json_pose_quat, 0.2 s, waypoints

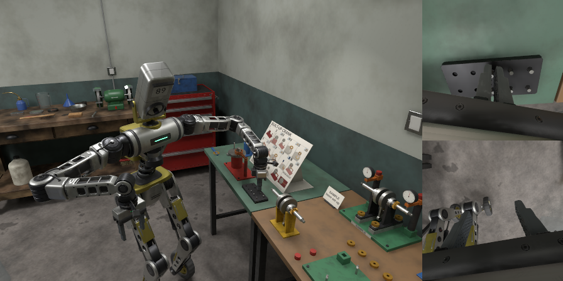R 330 -321 132, 0 0 -100, 0 -100 0, 70. L 427 378 36, 0 0 -100, 69 -73 0, 6. Base. Camera 1132 -723 850, -64 67 -39, 73 69 -2
{"right": {"position": [0.330, -0.321, 0.132], "rotation": [0.001, -1.000, 0.001, 0.000], "gripper": 0.070}, "left": {"position": [0.427, 0.378, 0.036], "rotation": [0.002, -0.929, -0.370, 0.000], "gripper": 0.006}, "base": [0.000, 0.000, 0.000]}

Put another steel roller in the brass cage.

{"left": {"position": [0.426, 0.379, 0.063]}}
